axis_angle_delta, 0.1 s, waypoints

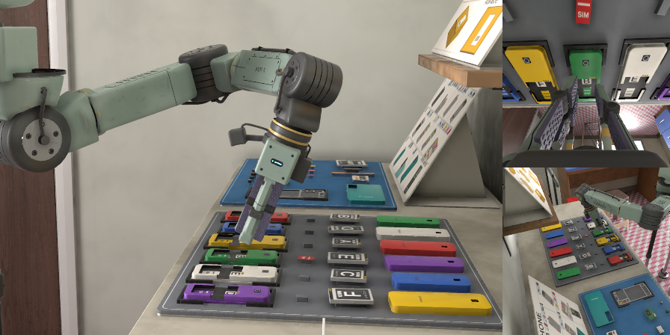R 589 -115 59, -36 6 -93, -17 -98 0, 25. Base. Camera 551 -1239 369, 3 98 -19, 100 -3 1

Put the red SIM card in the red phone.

position: 4.8 -0.8 -0.1; rotation: -0.18 -0.77 -0.62 3.2
base: 0.0 0.1 0.0
